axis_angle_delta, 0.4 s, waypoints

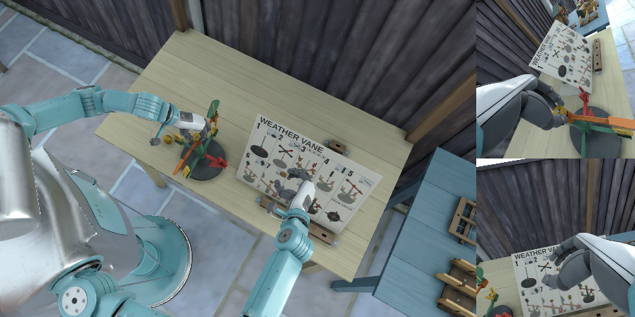R 572 -272 332, 7 76 -64, 100 -8 0, 30, tips 15 24 124, 24 69 125, 7 69 125. L 474 30 219, 0 -5 -100, -89 46 -2, 17, tips 15 -28 125, 24 -58 126, 6 -61 125. Base. Camera 300 -429 1266, 21 28 -94, 79 -61 -1

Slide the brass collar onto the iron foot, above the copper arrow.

right position: 0.1 0.0 0.0; rotation: -0.50 -0.69 0.52 0.5; gripper: 3.0; thumb: 0.0 0.0 0.0; index: 0.0 0.0 0.0; middle: 0.0 0.0 0.0
left position: 0.0 0.0 -0.6; rotation: -0.64 0.77 -0.01 1.0; gripper: 0.3; thumb: 0.0 -0.3 0.0; index: 0.0 0.1 0.0; middle: 0.0 0.1 0.0
base: -0.1 0.0 0.0
